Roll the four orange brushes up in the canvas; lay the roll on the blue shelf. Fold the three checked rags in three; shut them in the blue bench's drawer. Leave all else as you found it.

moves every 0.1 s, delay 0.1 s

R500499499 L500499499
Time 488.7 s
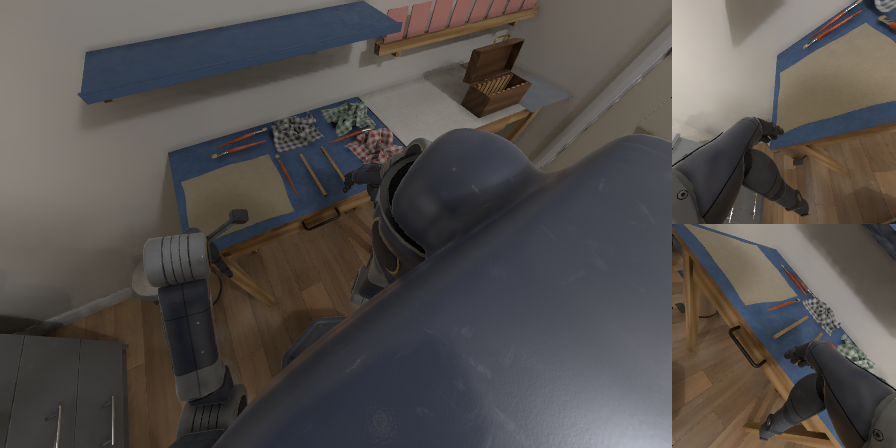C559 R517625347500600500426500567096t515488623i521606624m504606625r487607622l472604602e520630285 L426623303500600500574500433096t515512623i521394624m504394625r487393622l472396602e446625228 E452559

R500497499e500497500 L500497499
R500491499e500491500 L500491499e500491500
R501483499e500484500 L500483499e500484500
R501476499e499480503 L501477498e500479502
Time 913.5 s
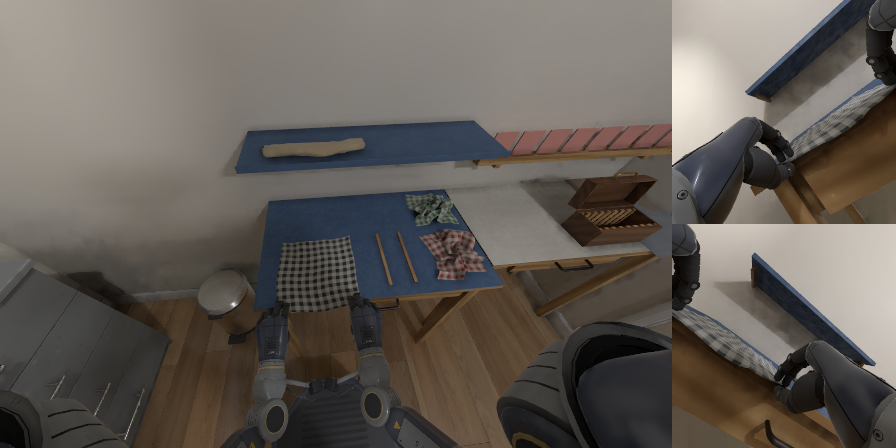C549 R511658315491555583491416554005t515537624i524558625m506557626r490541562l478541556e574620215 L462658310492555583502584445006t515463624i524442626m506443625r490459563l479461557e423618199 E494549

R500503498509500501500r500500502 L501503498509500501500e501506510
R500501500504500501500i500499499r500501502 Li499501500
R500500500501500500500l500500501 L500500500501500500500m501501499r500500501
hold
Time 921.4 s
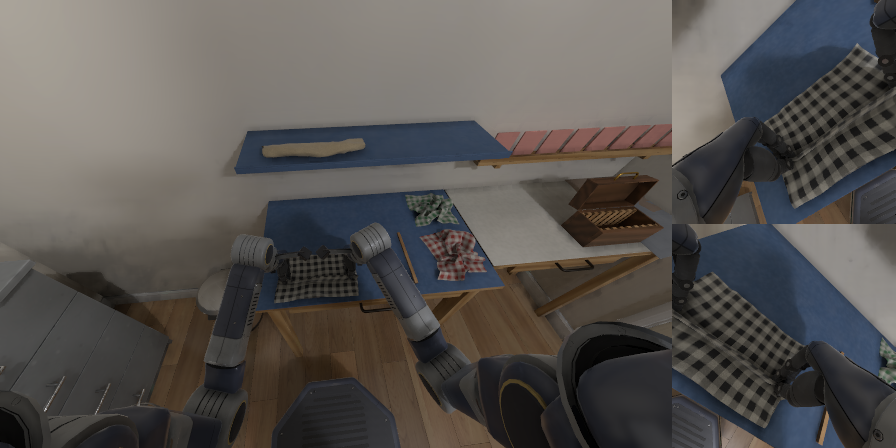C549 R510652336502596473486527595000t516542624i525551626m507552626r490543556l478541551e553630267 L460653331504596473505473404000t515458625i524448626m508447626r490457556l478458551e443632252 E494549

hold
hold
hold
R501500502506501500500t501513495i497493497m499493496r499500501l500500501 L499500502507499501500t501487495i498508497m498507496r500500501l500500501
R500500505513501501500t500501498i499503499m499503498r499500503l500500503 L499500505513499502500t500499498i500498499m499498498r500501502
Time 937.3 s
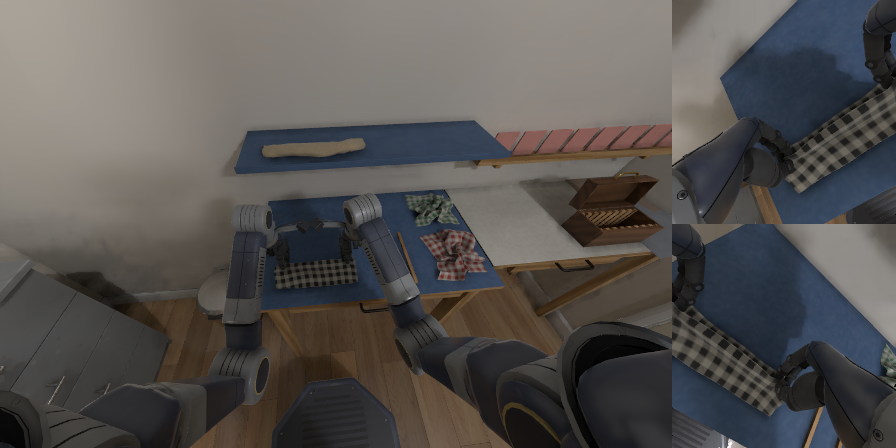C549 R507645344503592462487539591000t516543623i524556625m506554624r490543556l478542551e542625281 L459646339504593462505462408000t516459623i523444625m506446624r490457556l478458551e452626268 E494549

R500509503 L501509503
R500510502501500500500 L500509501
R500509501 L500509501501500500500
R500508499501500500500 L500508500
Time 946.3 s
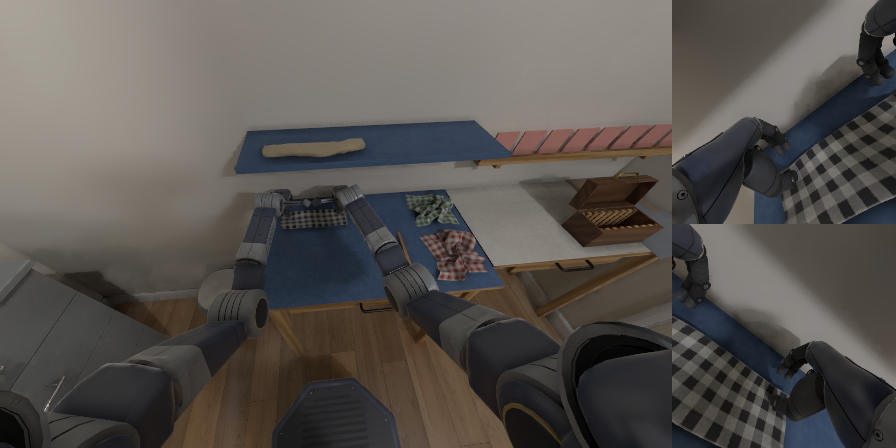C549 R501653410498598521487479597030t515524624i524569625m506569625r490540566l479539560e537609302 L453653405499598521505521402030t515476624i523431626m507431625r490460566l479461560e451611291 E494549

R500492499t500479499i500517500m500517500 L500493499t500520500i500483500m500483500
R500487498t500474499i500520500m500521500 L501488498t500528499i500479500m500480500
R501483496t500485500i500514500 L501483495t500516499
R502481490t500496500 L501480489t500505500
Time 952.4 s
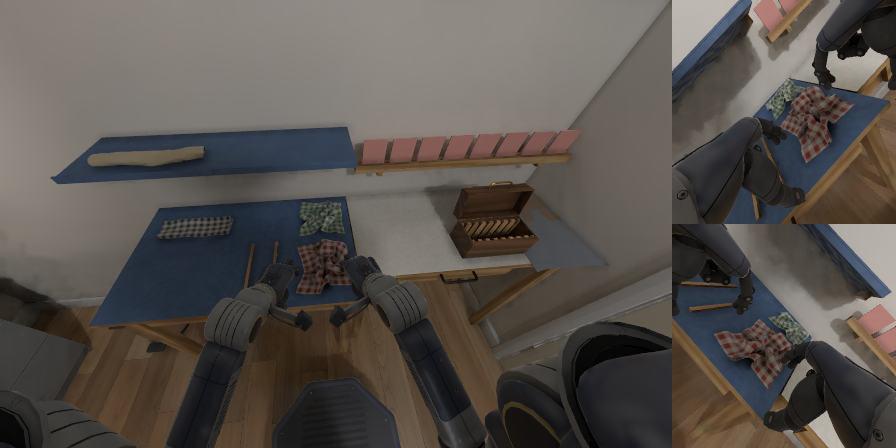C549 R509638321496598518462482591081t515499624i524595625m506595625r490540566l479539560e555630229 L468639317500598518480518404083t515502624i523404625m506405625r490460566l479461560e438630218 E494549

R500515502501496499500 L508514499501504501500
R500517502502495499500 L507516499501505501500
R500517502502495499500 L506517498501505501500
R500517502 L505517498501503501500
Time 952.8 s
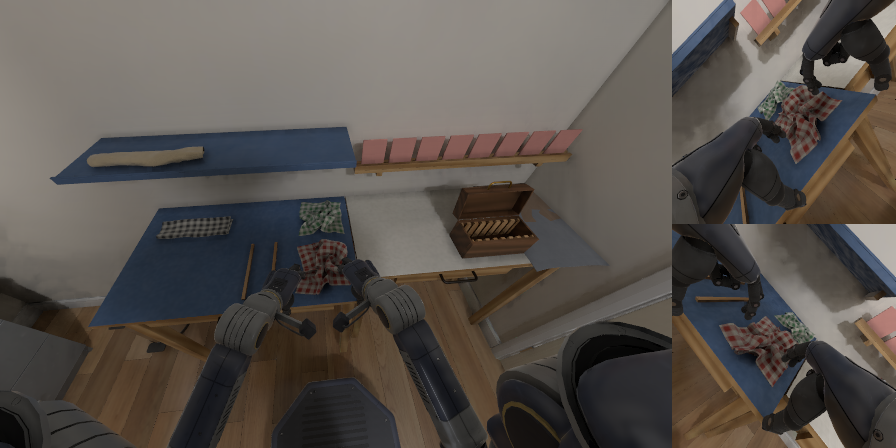C549 R509646323497598520455481587085t515497624i524597625m506597625r490540566l479539560e556629226 L471646316500598519473519405085t515503624i523403626m507404625r490460566l479461560e436628215 E494549

R500517501501498500500 L503517499501502500500
R500517500 L501517500
R500516499500500500500 L500516499
R500512499 L500513499
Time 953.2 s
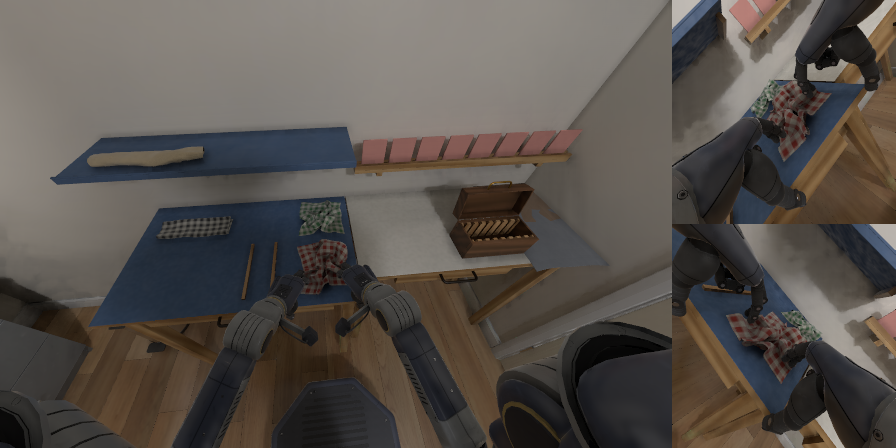C549 R509654323497598520454481587085t515497624i524597625m506597625r490540566l479539560e556628223 L471653316500598520472519406085t515503624i523403626m507404625r490460566l479461560e434627212 E494549

R500508499 L500509499
R500507499 L500506499
R500506499 L500506499
R500505499 L500505500
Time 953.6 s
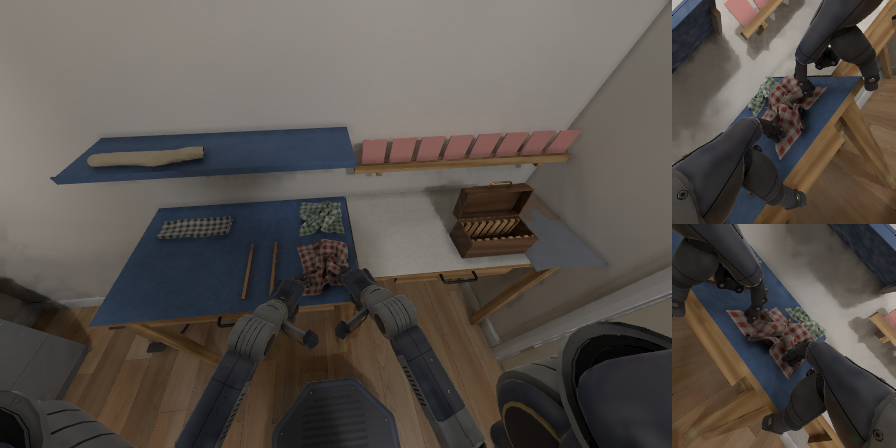C549 R509657323497598520454481587085t515497624i524597625m506597625r490540566l479539560e556628222 L471657316500598520472519406085t515503624i523403626m507404625r490460566l479461560e434627211 E494549

R500504499 L500504500
hold
hold
L500502499
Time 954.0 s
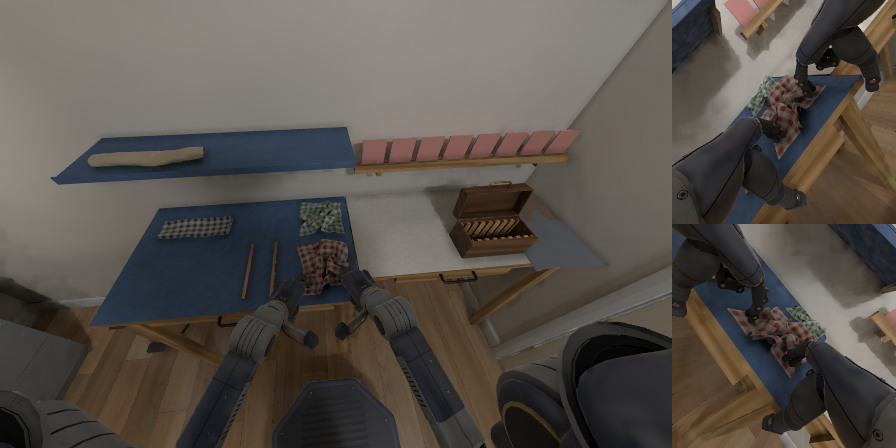C549 R509658323496598521454480587085t515497624i524597625m506597625r490540566l479539560e556627222 L471658317500598521472520406085t515503624i523402626m507403625r490460566l479461560e434627211 E494549

hold
Rt500507500i500495500m500495500 Lt500494500i500504500m500504500
R500501501t500514500i500487500m500487500 L500502500t500487500i500511500m500512500
R500502501500501500500t500514500i500486500 L500502501499499500500t500487500i500512500m500512500
R500502499500502500500t500513500i500486500m500488500 L499503500500498500500t500487500i500512500m500512500
R500503497500503500500t500500501i500488500m500488500 L498503498500497500500t500490500i500512500m500512500
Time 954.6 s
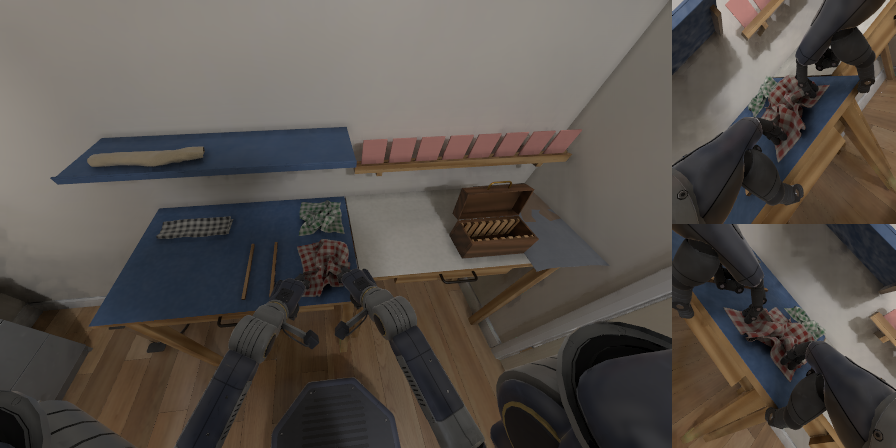C549 R509657324496598522455479587064t515508624i524587625m506588625r490540566l479539560e556627222 L472657317501598522473521406064t515491624i523412625m507411625r490460566l479461560e434627211 E494549

R500503497500505501500t500504500i500498500m500499500 L496504497500495500500t500496500i500511500m500512500
R500504496500506501500t500509500i500497500m500499500r500500499l500500499 L495504497500494500500t500498500i500505500m500505500
R501504495500506501500t501515499i499496500m500497500r500500497l501500497 L494505497500494500500t500498500i500505500m500505500
R501503496501506501500t501514499i499493500m500494500 L494505497501494500500t499500500i500501500m499501500
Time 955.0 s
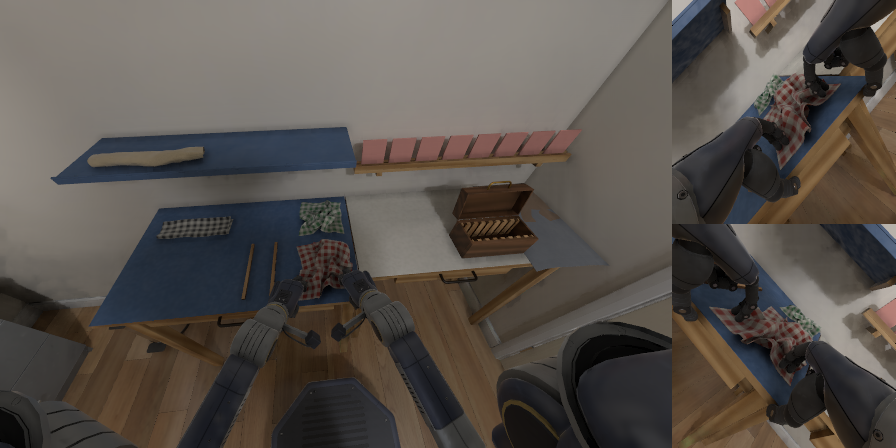C549 R509657323496597524462476589055t515514624i524583625m506584625r490540565l478539559e556626219 L470657317500597525480524405049t515484624i524420626m507420625r490460566l479461560e434626209 E494549

R501503496501506501500t501512498i499492500m500493499r500500497l501501497 L494505497501494499500t500495500i500504500m499503500r500500498l500500499
R501503496501506501500t501512498i500492499m500493499r500500497l501500498 L494504497500494499500t500499500i500501500m499500500r500500499l500499500
R501503497501506501500t501511498i500492499m500494499l500500498 L493504498500494500500t500495500i499504500m500503500l500500499
R501503497501506501500i500492500m500495500r500500497l500500498 L493504498501494499500t500501500i500504500r500500501l500500501
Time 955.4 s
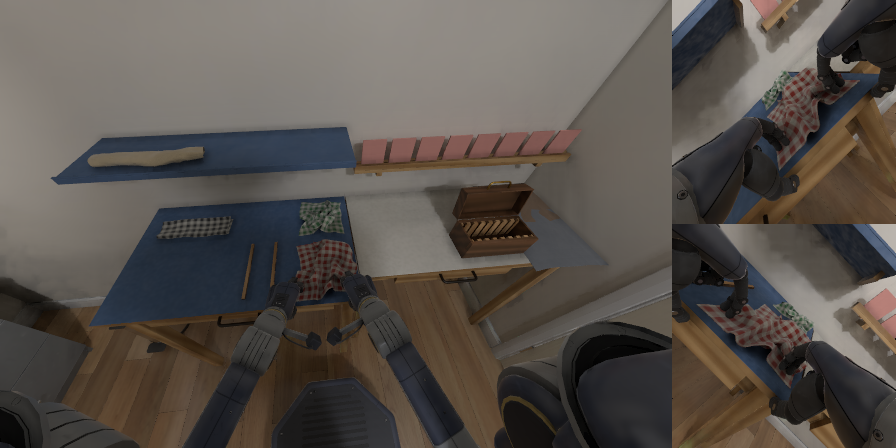C549 R509657321496596528471472592040t516522624i523578625m506577624r490540561l479540555e556624215 L468657317499596528488527405046t515481624i524421626m506421625r490460565l479461559e435624206 E494549

R502503497500506501500t500508499l500500498 L494504498501493499500t500497500i500502500m500501500
R502503497500506501500t500505500i500495500r500501497l500501498 L493503498501493499500t500493499i499505500m500504500r500500498l500500499
R502503499501506501500t500502500l500501498 L493503498501494499500t500502500i499502500m500503501r500500501l501500500
R502503500501506501500r499502499l500501499 L494503499501495499500i500502500r500500501l501500500
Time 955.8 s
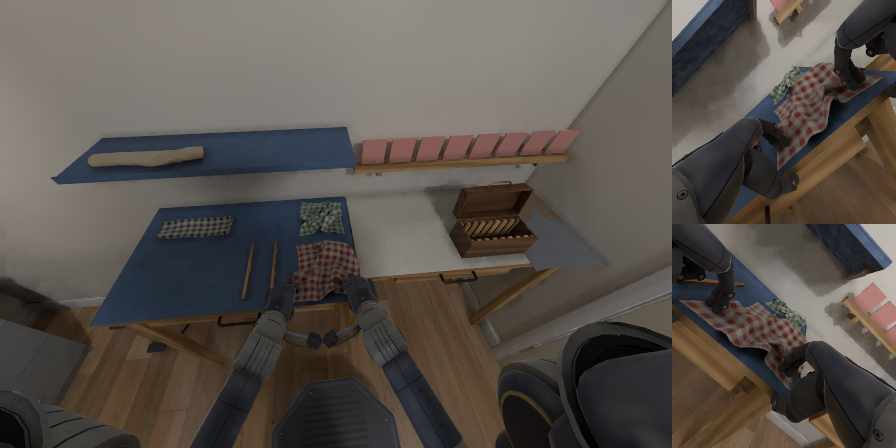C549 R510657320496595531479469593033t516526624i524574625m506574624r491540558l479540553e554622211 L465657316499595531498531405038t515477624i524424626m506423625r490460565l479461559e436623203 E494549

R502503500501505502500t499490501i500502500m500502501r500500508l500499507 L495503499501495499500l500500501
R502503500500504501500t499489501r500499508 L495503499500496499500
R501503500500503500500t499490501i500504501m500503502l500499505 L497503499500497500500
Rt500498500l500500502 L497503500m499502500
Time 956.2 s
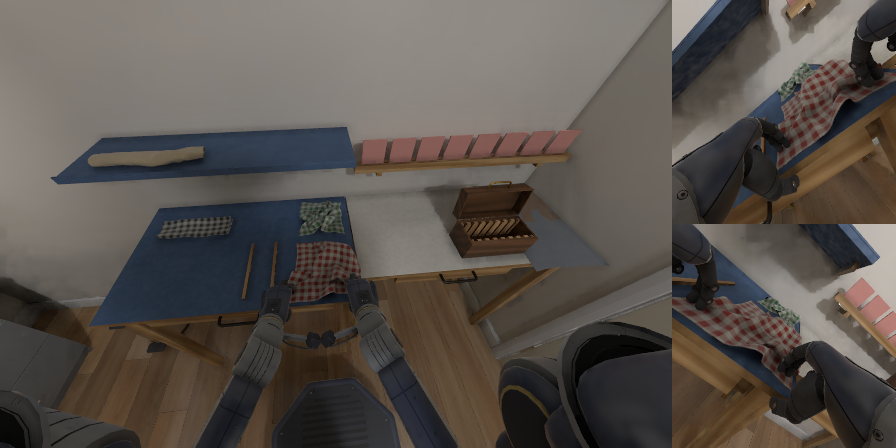C549 R510657320496594533486467593043t515517625i524575625m506575625r490540565l479539559e552621210 L464657316499594533504533406043t515482624i524424626m507423626r490460566l479461560e437622201 E494549

Rt500501500i500501500r500500501 L498503500499499500500
Rt500502500i500499500 Lm499503500
hold
Ri500499500
Rt500505500i500495500m500496500 L499503499t500496500i500505500m500506500
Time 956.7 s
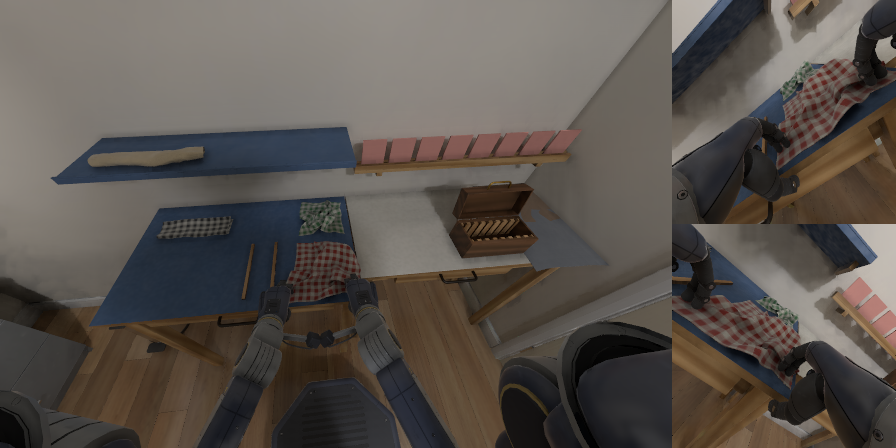C549 R510657320497594533487466593044t515517625i524576626m506576625r490540566l478539560e552621209 L463657316498594534505534406043t515482624i524424626m506424625r490460566l479461560e437622201 E494549

R501502498500500501500t500513500i500487500m500488500 L499503498500499500500t500488500i500513500m500513500
R501502497501500501500i500487500m500488500 L500503496501499500500t500488500i500513500m500501500
R501503495503501500500t500512500i500487500m500493500 L500504495503500500500t500489500
R501505495504501500500t500499499i500492499m500503499 L500505494504500501500t500499500i499505499m500503499
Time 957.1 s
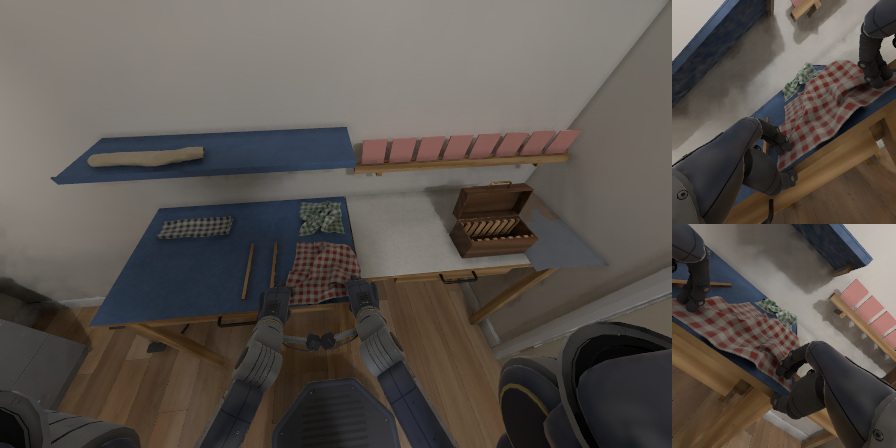C549 R510657320496593537488463592025t515527625i524566627m506568626r490540566l478539560e551619206 L463657315498593538505538407028t515473625i525432627m506427626r490460566l479461560e438620198 E494549

R501505495505500500500t500506498i499494498m500496498l500500499 L499504495505499501500t500495499i499508498m500508499r500500499l500500499
R501505495506500500500t501510497i498491497m500492498r500501498l501500498 L500504495506500501500t500494498i498509498m500510499r500500497l500500497
R501504494508501501500t501511498r500500497l501500497 L500504495507500501500t501493498i499509498m500507499l501500497e513489485
R501505493508500501500t501506499e474481482 L500504494508499501500t501493498i499508498m500505499r500500497e521488485
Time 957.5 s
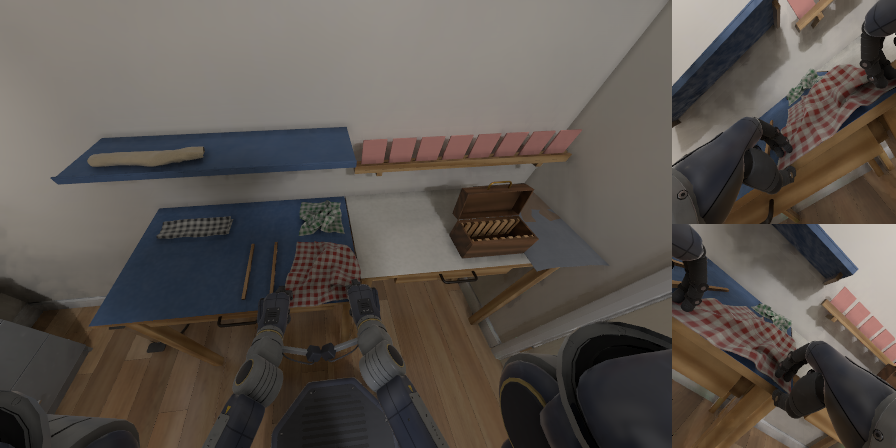C549 R511657318495588547489453587013t515534623i524562625m507563624r490540564l479539558e544613199 L463657313496588547505547412016t515467623i524437626m506435625r490460564l479461557e442616192 E494549

R500508492506499500500t500504499r500500497l500500498e512497495 L500503495508499501500t500497499m500503499r500500497l501499498e521489487
R500506495507500500500l500500498e545510508 L502505495507500501500t500498500
R500504497508500501500l500501498 L503505496507501501500t500498500i499505499m500502500r500499498l500499498
R501505497509500501500t500502500r499501498 L502505495509501501500t500497500r500499498l500500498e469501502
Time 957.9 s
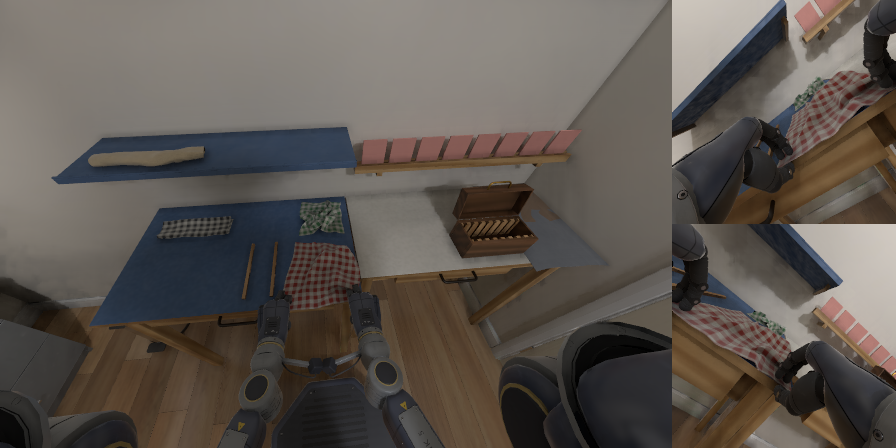C549 R510658316494582558488442581009t516538622i524562625m507562624r491540561l479540555e555614200 L463658312495582558505558419010t516463623i524439625m506438624r490460561l479460555e445613188 E494549

R501505496513501501500t500503499i499493498m500497499l500501498 L500505495513500501500t500496498i499507498m500504499r500499498l500500498
R500504495515501501500t500504499r500501498 L501504495514500501500t500495498i499508498m500505498r500499498l500499498
R499503497511500501500t500504499i499492498m499497499r500501498l500501498 L501503497511500501500t500495499i499509498r499499498
R500503498509500501500t500504499i499492498m499497500r500501498l500501498 L501504498510500501500r499499498l500499498
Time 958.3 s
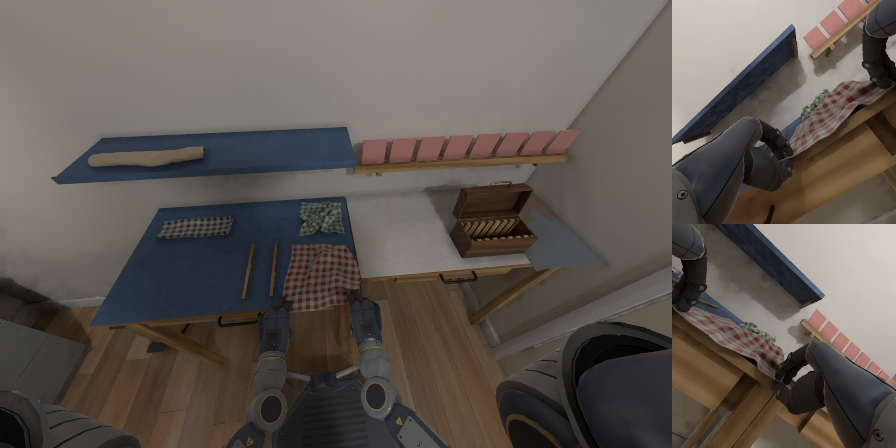C549 R511658315493570571490429569004t516541622i523560625m507560623r490541559l478541553e568616206 L464658311494570571504571430003t516459621i523441625m506441623r490459559l479459553e432614192 E494549

R501504498512500501500r500501498 L500505498512500502500m500502500r500499498
R500504498512500501500t500502499i499493498m500498500r500501498l500500499 L501504498511500502500t500496499i499508498m500503500r500499498
L501503499506500501500t500497499
R500502500501500500500l500500499 Lt500499500m500502500
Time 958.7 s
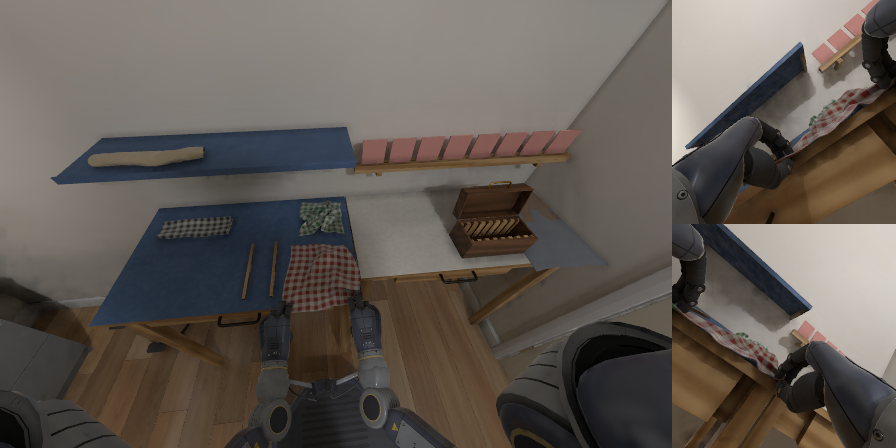C549 R511658315492558581491418557000t516544621i523558625m506557624r490543557l478542551e572619212 L464658310493557582502582443000t516458622i524442626m506443623r490457556l478459551e426617197 E494549

Rt500499501i499494499 Lt500501500i499506498
Ri499495499 Lt500502501i499505499m500500501
Lt500502501m500499501r500500502l500500501
Rt500499501m500500501 Lt500502501r500501503l500501503
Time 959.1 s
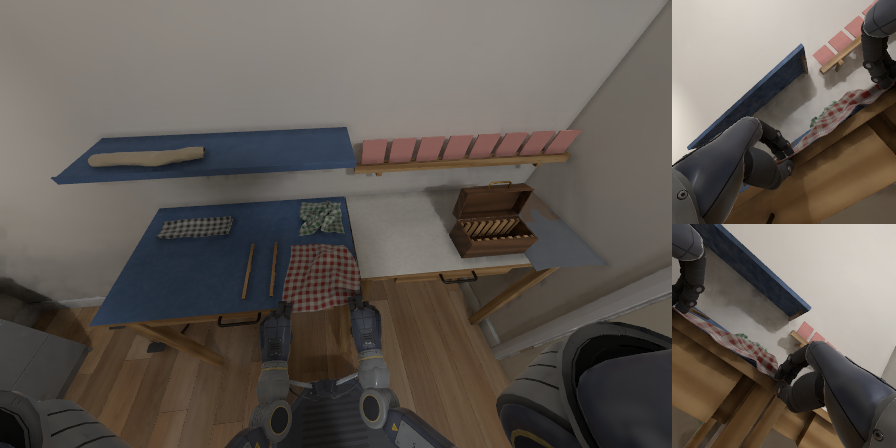C549 R511658315492557582491418557000t516543622i523558626m506557623r490543556l478542551e572619212 L464658310493557582502582443004t516461623i524442626m506443625r490457557l478459551e426617197 E494549

Rt500497501i500496499m500501501r500500501l501500501 Lr500501504
Rt500496501r500499502l501499502 Lt500502500r500501504l501501503
Rr500499503l501499503 Li500504499l501501503
Rt500494502i500501500m501501501r500498508l501498507 Lr500501502
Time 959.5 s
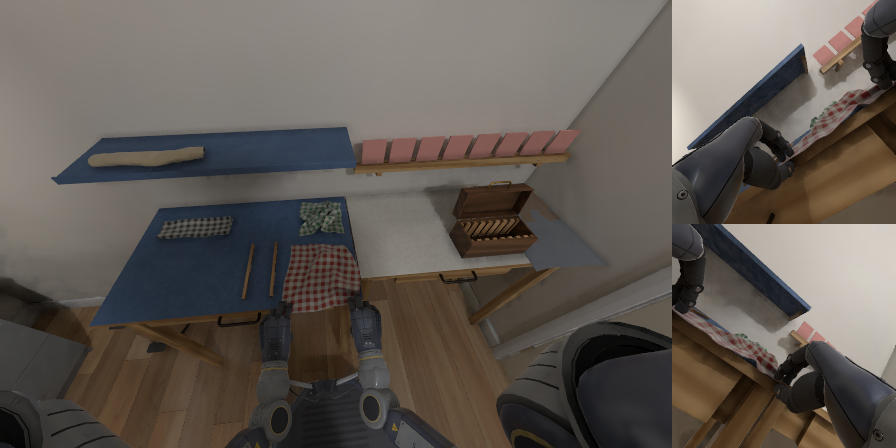C549 R511658315492557582491418557004t515539623i524558626m506558624r490542558l479541553e572619212 L464658310493557582502582443006t515463623i524442626m506442625r490459562l479460555e426617197 E494549

Lt500501501r500501502l500500502
R499504499503500500500l500499504 L500504499503500500500
R500504498509500501500r500500502l500500502 L501505497509500501500r500500502l500500501
R500504498509499501500i499499499 L501505497509501501500
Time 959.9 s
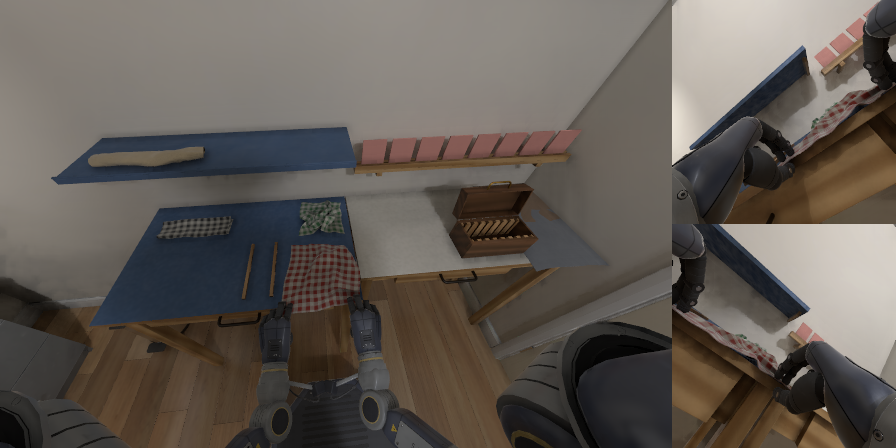C549 R511659314492554584491416553010t515535625i524561626m507560626r490540565l479539559e572619213 L464658310493554584502584446007t515464624i525442627m506442625r490460563l479460557e425617198 E494549

Ri499498499m499499500 Lt500501500i499500498m500499500r500500502l500500502
R499501499501500500500 Lr500500502
Ri500497499m499498499 Li498501498l500500501
R500501500i500496499m500497499
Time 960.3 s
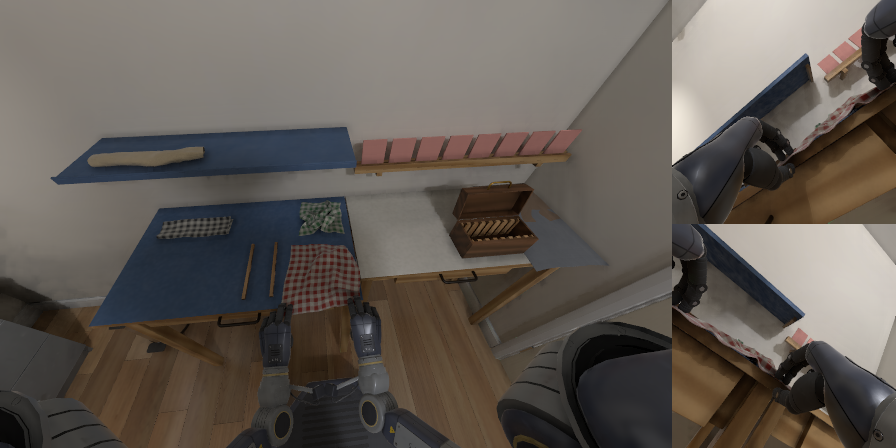C549 R511659314491548587492413548011t515535625i524561626m506560626r490540566l479539560e572621215 L464659309493548587501588452010t515465624i524440625m507440625r490460566l478460559e424619200 E494549

Re497500498 Lm500501500
Rm500497499 Lm500502500
Ri499497499
Rt500502500i499496499m500496499
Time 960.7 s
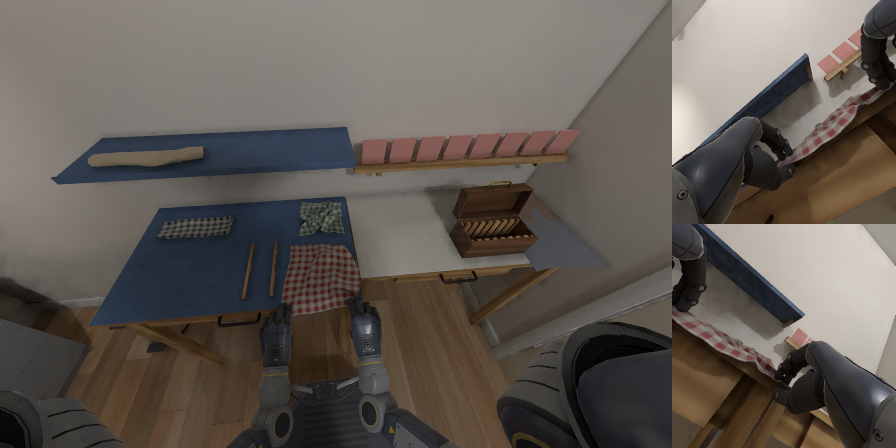C549 R511659314491548587492412548010t515534625i524560625m506559626r490540566l479539560e572621215 L464659309493548587501588452010t515465624i523441625m507440625r490460566l478460559e425619200 E494549

R500501500501500500500t500506500i500494500m500494500 L500500501502500500500i500502500
R500500499504500501500i500495500 L501500500504500501500m499503500
R499500499505500501500t500506500i500494500m500493499 L501499500505500501500i501501501
R499501500505500501500t500506500i500493500m500492499 L500499499505500500500
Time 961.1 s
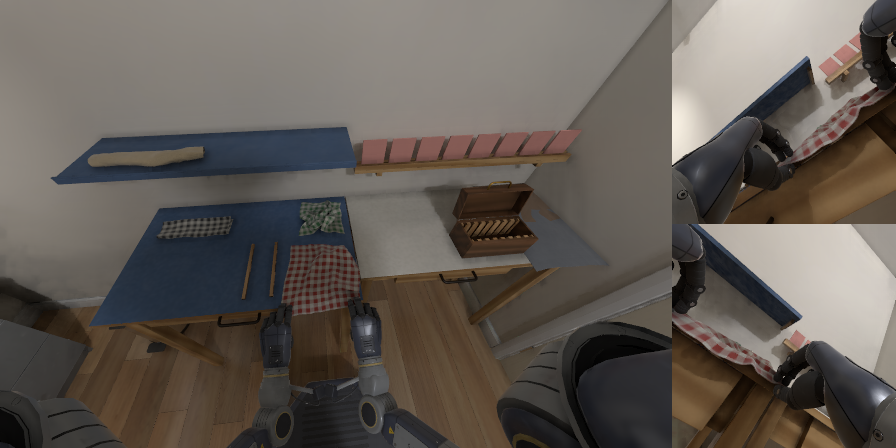C549 R511658314491545589492411544002t515540625i524556626m506557627r490540566l479539560e572621216 L464659309493545589500589455008t515465624i523442625m506441626r490460566l478460559e424619201 E494549

R500501500504500500500t500506500i500494500 L500499499504500500500i500499500
R500501500t500506499i499493498m500498498 Lm501499500
Rt500507498i498495498m499494497
Rt501514495i498492497m499489495r500500498l500500498
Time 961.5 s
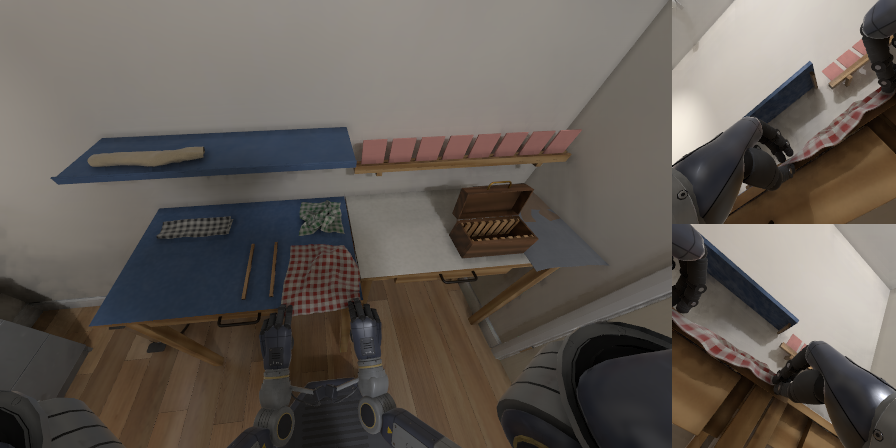C549 R511658313491540591492409540000t515541626i524550626m507555627r490540566l479539560e572622217 L464658309493541591500591459008t515465624i523441625m506442626r490460566l478460559e424620203 E494549

Rt502520493i497491497m499486495r500500497 Lm500499500
Rl501500497
Rr500500497
Rr500500497l501500498
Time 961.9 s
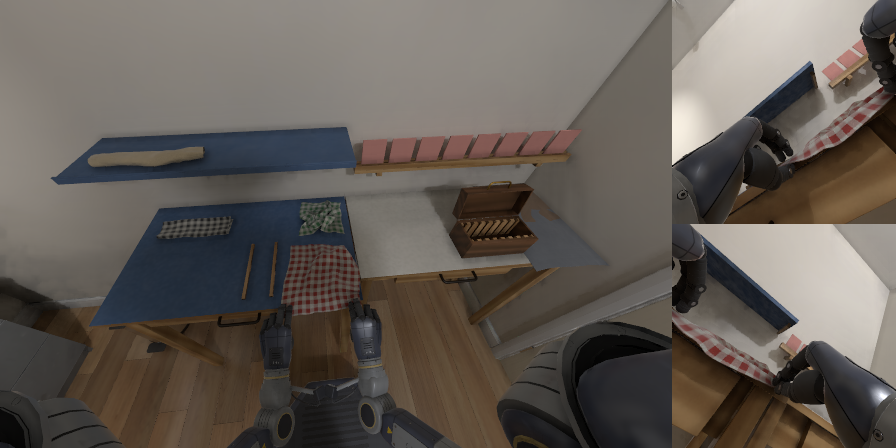C549 R511658313491540591492408540000t514542625i523548625m508553627r490540563l479539557e571622217 L464658309493541591500591459009t515465624i523441625m506441626r490460566l478460559e424620203 E494549

Rt502519493r500500497l500500498 L500501501
Rr500500497l500500498 L500501502
Rl500500498
Rr500501497l500501498
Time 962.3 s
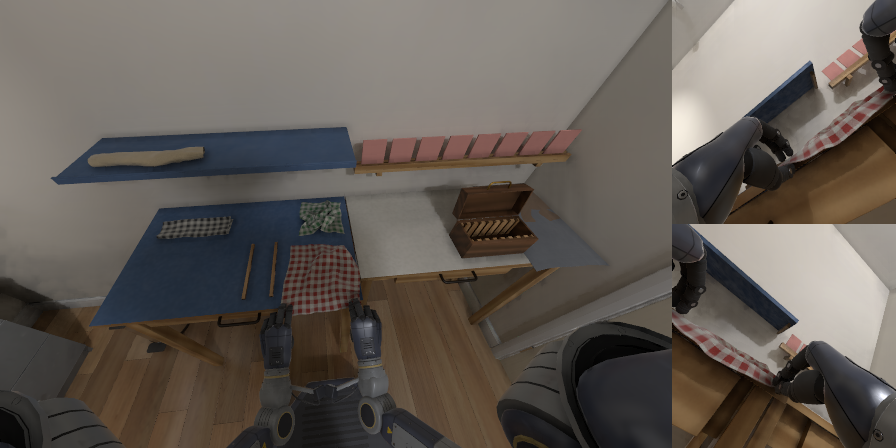C549 R511658313491540591492408540000t514543625i523549625m508553627r491540559l479539554e572622217 L464658309493541591500591459009t515465624i523441625m506441626r490460566l478460559e425620203 E494549

Rl500501498
hold
Rr499501499l500501499
Rt502518494i498492497m497489495 L500500501
Rt502509497i500499499m498495496r500500502l500500501 L500499501
Rt501495499i501509501m499505498r500499506l500499503
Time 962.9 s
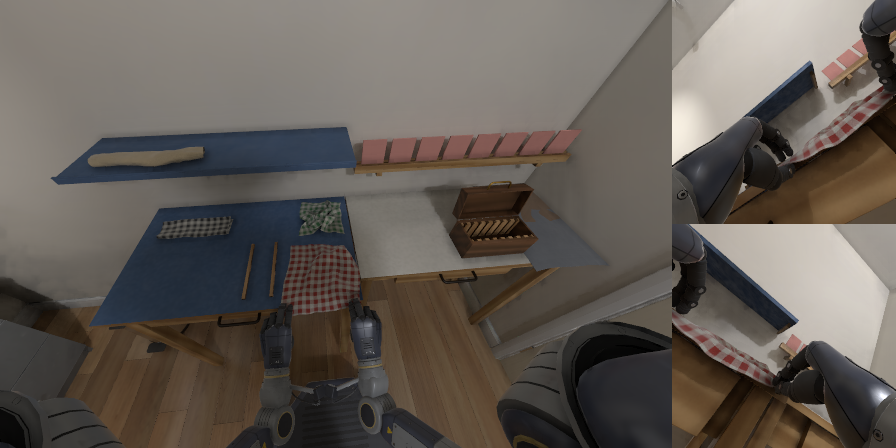C549 R511658313491540591492408540000t514543625i523549625m508553627r490542557l479541552e572622217 L464658310493541591500591459009t515465624i523441625m506441626r490460566l478460559e425621203 E494549

R500501501497500500500t501488499i500510500m500511499r500499505l501498506 L500499501
R500499502494500500500t501487499i501516500m499511499l500499505
R501498504491500500500t501489499i500517499r500500502l500499504
R500497504488500499500t500496500i500512499m500502500r500500502
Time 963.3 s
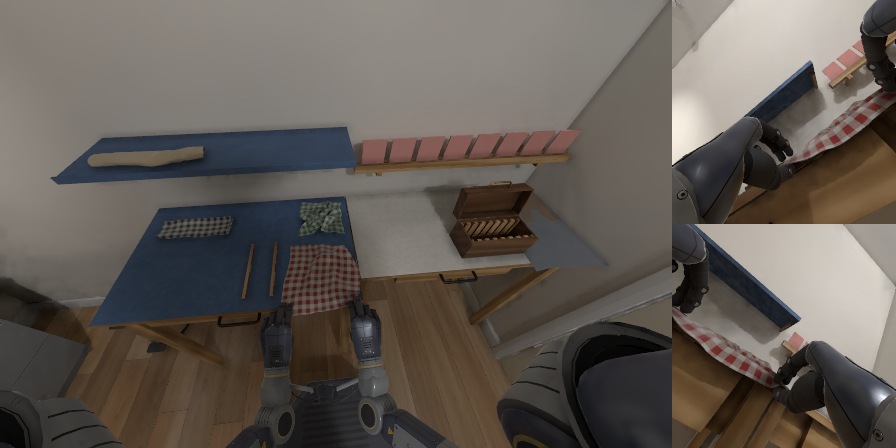C549 R511658314491546588492411546016t515531624i524560625m506564625r490540562l478539558e572620215 L464658310493541591500591459009t515465624i523441625m506441626r490460566l478460559e425620203 E494549

R499496504486500498500i500502500r500500502
R499497505484500498500t500501500i500497500m500499500r500500502e492492482
R500499504484500499500r500500502e486493481
R500500503486500499500i500498500e483494483
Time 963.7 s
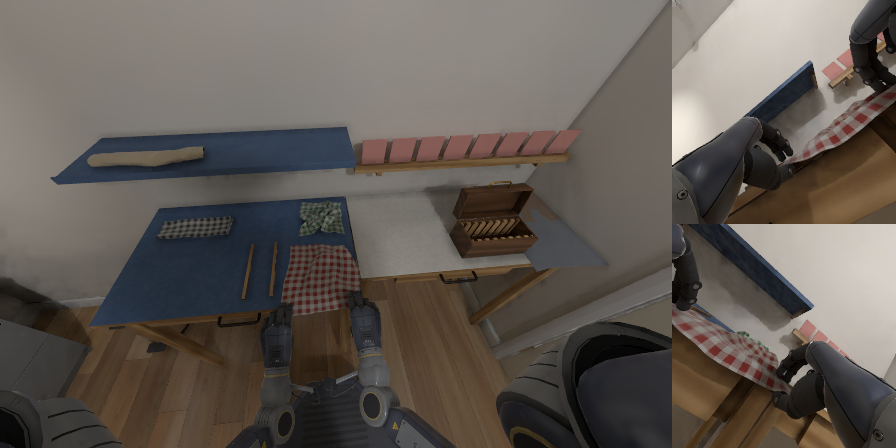C549 R511658316493565575490424565021t515529624i524565625m506564625r490540565l478539559e569617207 L464658310493541591500591459009t515465624i523441625m506441626r490460566l478460559e425621203 E494549

R499501502490500499500i500501500
R500501501493500500500t500504499i500499500m500498499
R500501500t500500501i500501500m500499500
Rt500502500i500499500
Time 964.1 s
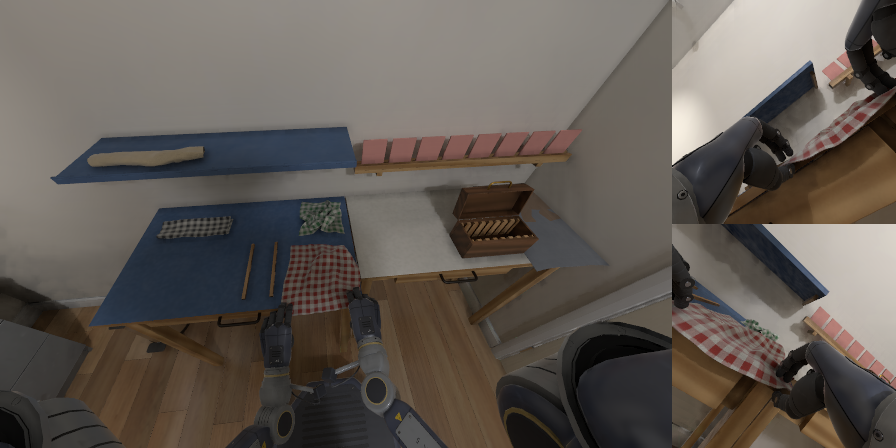C549 R511658316493575566490434575018t515531624i524564625m506564625r490540566l478539559e564616204 L464658310493541591500591459009t515465624i523441625m506441626r490460566l478460559e425620203 E494549

Rt500498500m500499500 L500500500
Rt500499500
hold
hold
hold
hold
Ri500500501m500498500
hold
Ri500499500
hold
hold
Rm501498499
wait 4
Rm499498500
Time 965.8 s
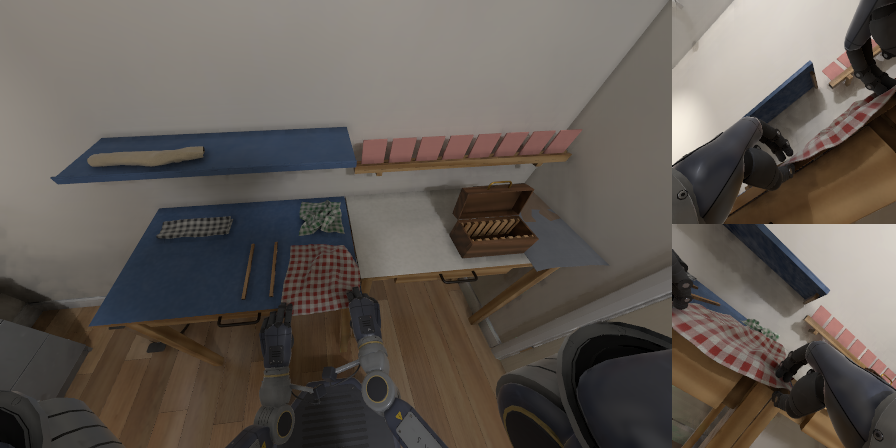C549 R511658316493575566490434574019t515530624i524564625m506564625r490540566l478539559e564616204 L464658310493541591500591459009t515465624i523441625m506441626r490460566l478460559e425620203 E494549

hold
hold
hold
hold
hold
hold
Rm500497499
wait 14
Ri500500499
hold
Rm499497500
Ri500500501
hold
Rm500497499
hold
hold
hold
hold
hold
hold
hold
Ri500500499
hold
hold
R501502500m501498499
Ri500500501
hold
R501502499501500500500t500504500i500496501m500495500 Lt500502500i500498500m500498500
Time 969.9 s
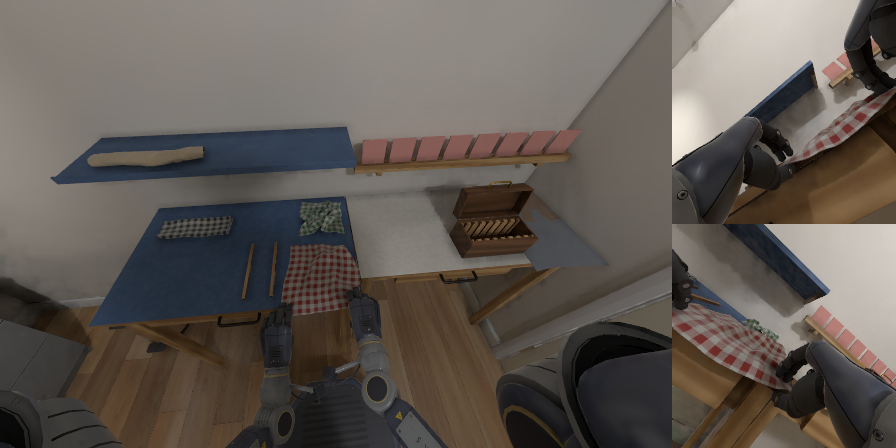C549 R511658316493575566490434575019t515530624i524564626m507564625r490540566l478539559e564616204 L464658310493541591500591459009t515465624i523441625m506441626r490460566l478460559e425620203 E494549

R501503498505500500500t501505499i500499499m499498499
R501504497510500501500t500501500i500498500m499498500
R501504496513500501500t500502499i500496499m499497499
R501503496515500501500t501507498i499492498m500494498r500500498l501501499
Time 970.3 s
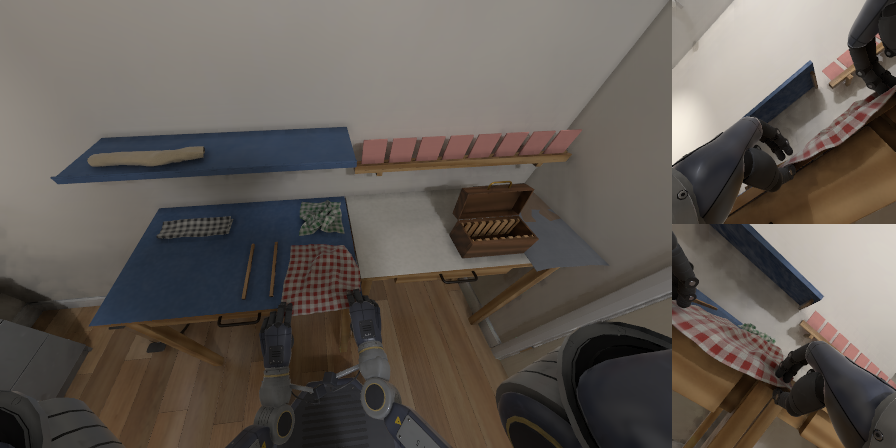C549 R511659315493566575490425565015t515533624i524563626m506563626r490540566l478539559e570617208 L464658310493541591500591459013t515467624i523439625m506439626r490460566l478460559e425620203 E494549

R500504495516500502500t500499500i500497499m500499499r500500499l501500500
R500504496515500502500t500500501i499497499m500499499r500500501
R500502497512500501500t500503499i499496499m500497499r500500499l500500499
R500500498508500501500t501510497i499493498m500495498r500500497l500500497
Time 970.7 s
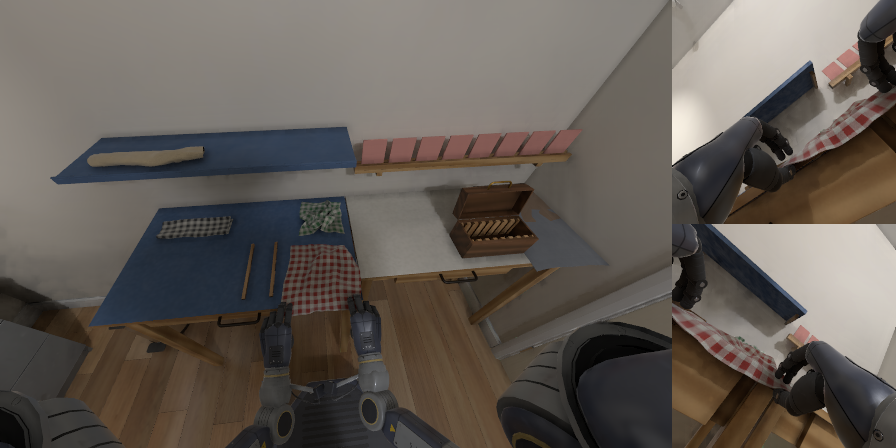C549 R511659314492548587492412548010t515536624i524561625m506561624r490540565l479539559e572621215 L464658310493541591500591459013t515467624i523439625m506439626r490460566l478460559e425620203 E494549

Rt501508497m500496499
Rt500503499r500500497l501501497
Rt500499501i500498500r500500497
Rt499498501m500499500l500501498
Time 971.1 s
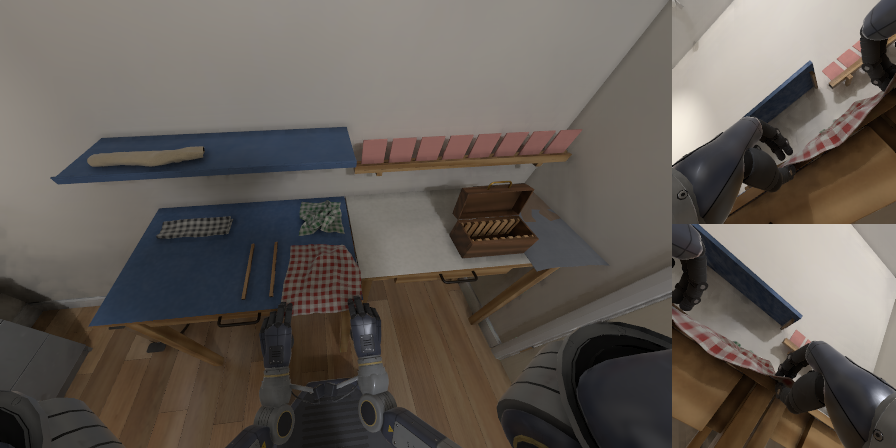C549 R511659314491545589493411545001t516542621i523557624m506558624r490540562l479540555e572621216 L464658310493541591500591459013t515467624i523439625m506439626r490460566l478460559e425620203 E494549

Rt499497501i500499500m500500501r500500497l500500498
Rt500497501r500501498l500501498
Rt500497501l500501500
Rt500494502i500503501m500502501r500500504l500499504 L501500499
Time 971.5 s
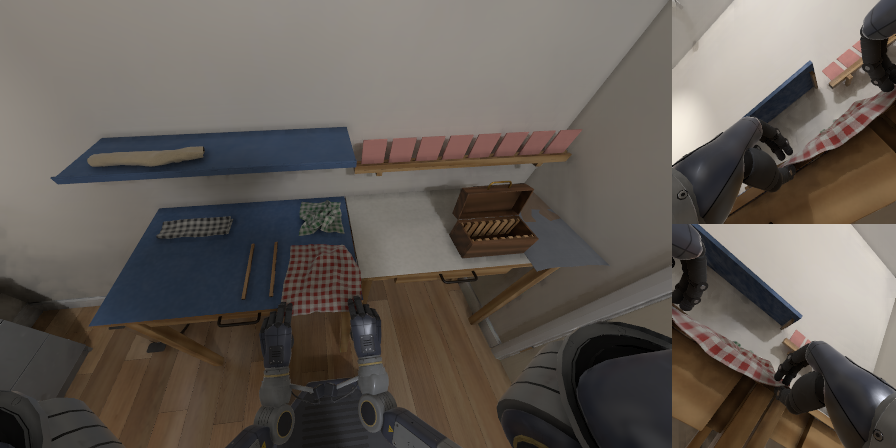C549 R511659314491545589493411545004t516538623i524557625m506558625r490541558l479541553e572621216 L464658310493541591500591459013t515467624i523439625m506439626r490460566l478460559e425620203 E494549

Ri500504501m500503501
L500500500
Ri500502500r500500502l500500502
Ri500500499r500500502
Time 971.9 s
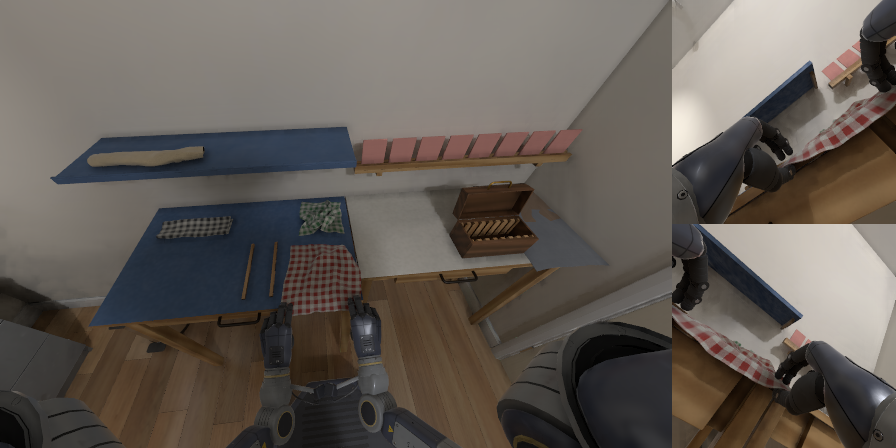C549 R511659314491546589493411545013t515534625i524561626m506561626r490540563l479539557e572621216 L464658310493541591500591459013t515467624i523439625m506439626r490460566l478460559e425620203 E494549

Ri500499500m500499500r500500502l500500502
Rt500502500m500498500r500500502 Lt500498500i500501500m500502500
R500498499501500500500t500506500i500496500m500494500 L500499500t500495500i500504500m500506500
R500497499502500500500i500494500 L500499500499500500500t500495500
R500498499502500500500t500505500m500494500 L500499499t500495500i500504500m500506499
